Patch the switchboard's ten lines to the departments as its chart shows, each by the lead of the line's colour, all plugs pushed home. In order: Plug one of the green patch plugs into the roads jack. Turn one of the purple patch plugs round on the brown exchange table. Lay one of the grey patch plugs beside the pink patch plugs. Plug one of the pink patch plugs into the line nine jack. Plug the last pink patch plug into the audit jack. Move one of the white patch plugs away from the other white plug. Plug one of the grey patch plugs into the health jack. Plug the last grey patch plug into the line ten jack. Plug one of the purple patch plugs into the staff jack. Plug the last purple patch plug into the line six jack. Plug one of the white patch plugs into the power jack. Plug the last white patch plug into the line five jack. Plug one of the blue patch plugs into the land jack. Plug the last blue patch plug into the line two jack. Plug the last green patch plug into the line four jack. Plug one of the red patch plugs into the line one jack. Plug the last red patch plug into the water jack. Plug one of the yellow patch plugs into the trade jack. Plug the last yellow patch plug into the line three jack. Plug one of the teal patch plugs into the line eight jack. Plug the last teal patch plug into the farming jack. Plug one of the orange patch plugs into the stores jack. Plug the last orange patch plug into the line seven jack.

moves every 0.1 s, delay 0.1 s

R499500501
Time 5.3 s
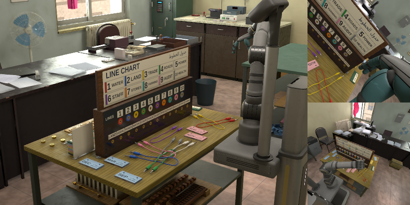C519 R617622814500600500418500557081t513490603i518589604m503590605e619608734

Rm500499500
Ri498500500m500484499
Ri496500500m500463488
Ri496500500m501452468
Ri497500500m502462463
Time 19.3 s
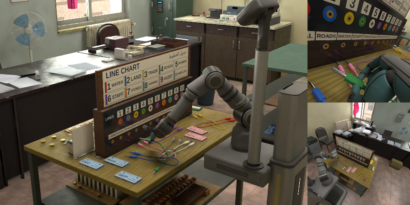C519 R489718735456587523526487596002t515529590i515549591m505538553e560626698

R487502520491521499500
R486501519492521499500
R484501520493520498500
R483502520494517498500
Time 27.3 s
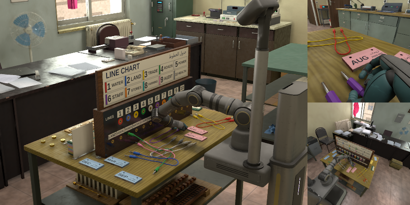C519 R533736814514574566598500479017t514519590i514560592m505537562e550662742

hold
hold
hold
Rt501505500i501495500
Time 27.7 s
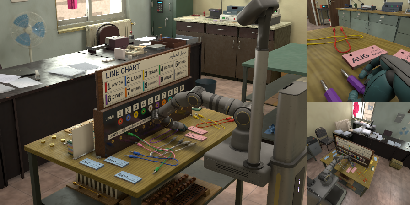C519 R533737814514574566598501479017t514519590i514560592m505537562e550662743

hold
Ri500495500
Ri500495500
Rt499497500i500495500
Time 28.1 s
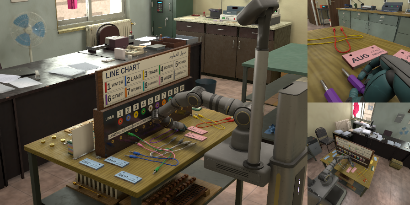C519 R533737814514574566598501479011t515523591i514555592m505537562e550662742

Ri501495500
Ri501495500
Ri501495500
Ri501495500
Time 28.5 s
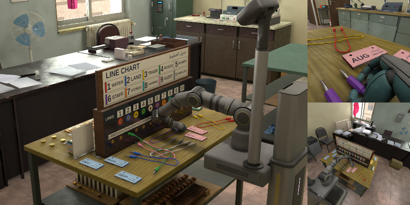C519 R533737814514574566598501479011t514520591i515549592m505537562e550662742

Ri500498499
Rt501512496i502491493m500500499
Rt503523490i504482486m500500497
Rt504529484i505478480
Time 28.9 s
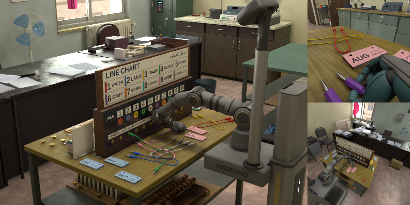C519 R533737814514574566598501479007t514522590i518545591m505537562e550662742

hold
R501499499t505527483i506475478m500500497
R502496498500499499500
R504492496500498499500i507474475m500500497
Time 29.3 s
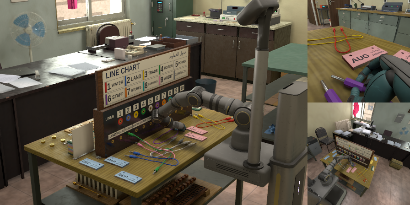C519 R533736814514574566598501479004t514526590i515547593m505537559e550661742

R505486494500497500500m500500497
R507478492500495500500
R509470489500493500500
R511462487500491500500i508473473m500500498
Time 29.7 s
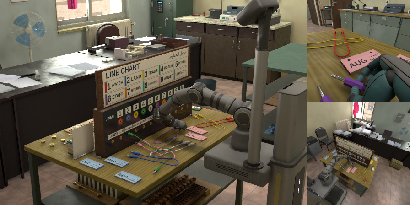C519 R535731811511574567599500484004t515527591i515547593m506538556e551651739

R512455486500489500500
R512448486499487500500
R512443485499485500500
R512439485500484499500
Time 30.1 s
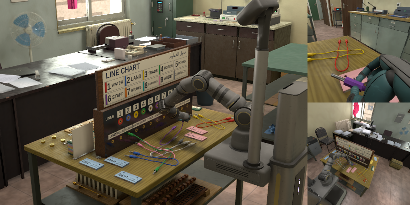C519 R539715806501574567600500498004t515527591i515547593m506538554e560631731

R511438485500483499500
R513441488500483499500
R515448491500482500500
R519458497500482500500
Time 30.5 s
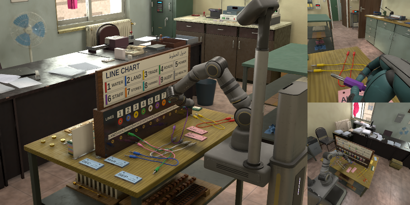C519 R543693801487574566598500520003t515527591i515547593m506538554e577615722

R522468502500481500500
R526480509500480500500
R530491514500479500500
R532499517500478500500
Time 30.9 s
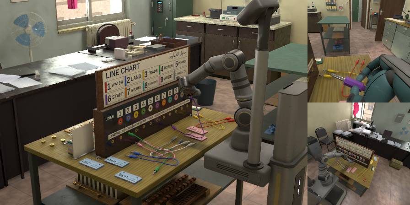C519 R550682802471574561590500543003t515527591i515547593m506538554e593609716

R532503519500478500500
R528508520500480499500
R521513520500482499500
R510520521499485499500
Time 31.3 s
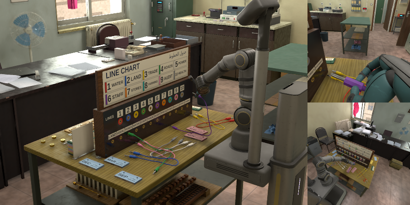C519 R561684808457574551576499565003t515527591i515547593m506538554e602608714

R498528521498488499500
R487536522498491498500
R479542522498493498500
R475544522498495497500
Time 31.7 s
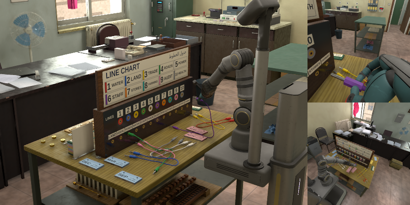C519 R559694816451576543565500576003t515527591i515547593m506538554e591610723

R473545522498496498500
R474543520499497498500
R475542518499498499500
R477540516499499499500
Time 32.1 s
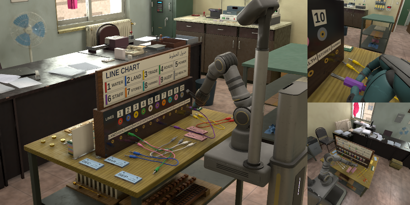C519 R550711823451579538561500579003t515527591i515547593m506538554e577620734

R479538515
R482534513500500499500
R485528510t502524483i507473472m500500499
R488522508
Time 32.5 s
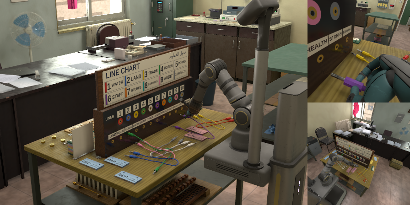C519 R543724828452580537561500579003t515527591i515547593m506538554e569630742

R492515505500500500500
R495509504
hold
hold
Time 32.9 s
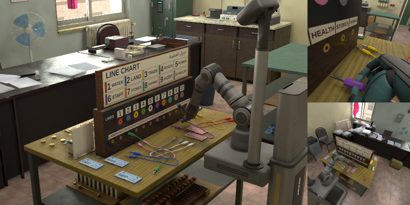C519 R540730830452580537561500579003t514527591i515547593m506537553e566634744

hold
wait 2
R500502500
R500504500499500499500
R499507500
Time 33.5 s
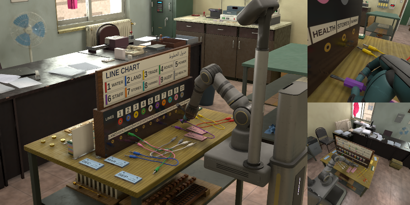C519 R540730830452580537561500579003t514527591i515547593m506537553e566634744

R499508500498500499500
R499509501498500499500
R499510501498500498500
R499509501
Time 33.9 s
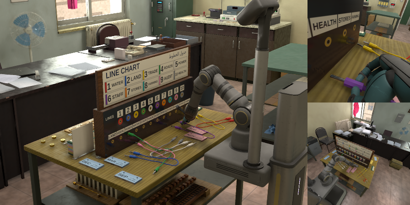C519 R540733830454581535561500579003t513527591i515547593m506537553e564636745

R499506500
R500503500
hold
hold
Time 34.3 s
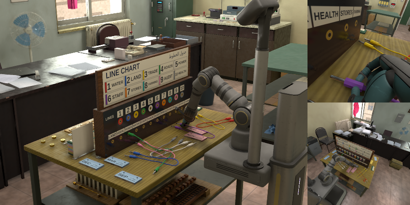C519 R539735830455582535561500579003t513527591i515547593m506537553e564638745

hold
R501497499t502514493i504483488
R502494498t501500500i500499500
R502490494t500499500i500501500
R500487488t500498500i500502500
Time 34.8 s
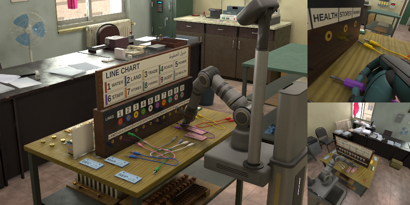C519 R540734829455582535561500579005t513526591i515549594m506537553e564636744

R494486478499500499500t500498499i500502499
R486487469499501499500t500497499i500502499
R476490460499502499500t500492499i499510498m500499503
R469493453499502499500t500494500m500500505
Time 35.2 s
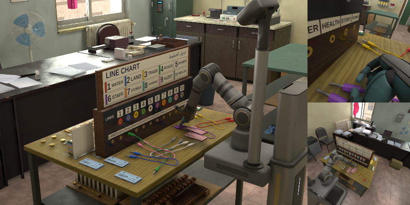C519 R536729819456582535562500578011t513522590i515552593m506537553e564631737

R463495448498502498500t500498500i499507499m500500506
R461497446498502498500t501501500i500502499m500500505
R460497445498502498500t501502500m500500504
R459497445499502498500i500499500m500500503
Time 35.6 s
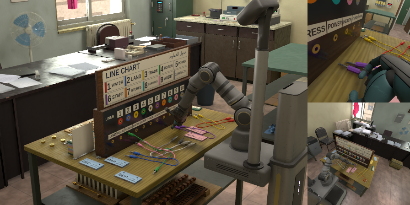C519 R522728800458584535564500577016t514519590i514559591m506537560e562628729

R459497446499503499500
R460498446498503499500
R460497446498502499500m500500501
R460497446498502498500
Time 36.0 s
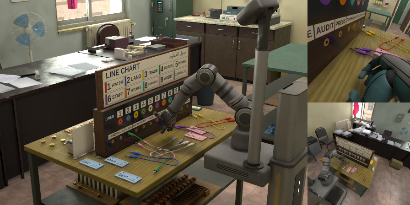C519 R508727780461585535567500575015t514520590i514558592m506537562e558629723

R462500451
R465504458499502499500
R471508470499502499500
R477510480
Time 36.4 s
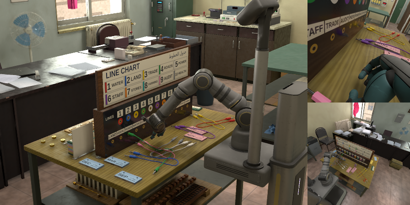C519 R495728764463586535568500573015t514520590i514558592m506537562e552635719

R485510491
R491509498
hold
hold
